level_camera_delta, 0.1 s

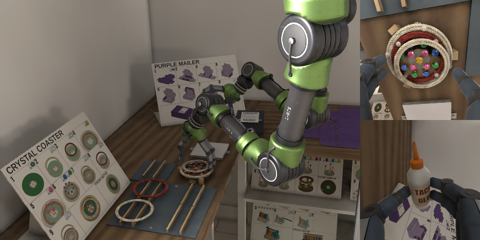R 75 612 1726, -98 21 1, -21 -98 -5, 26, tips 0 -22 145, 12 22 146, -12 22 146. L 21 714 1361, 3 100 -3, -85 4 52, 106, tips 0 62 146, 12 -61 147, -12 -61 147. Base. Camera 1546, -2 38 93, 100 5 0

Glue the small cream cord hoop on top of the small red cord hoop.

R500500500500500500485t500508498i500495499m500493498 L499504502501522500501t500500500i500500500m500500500 B500500500
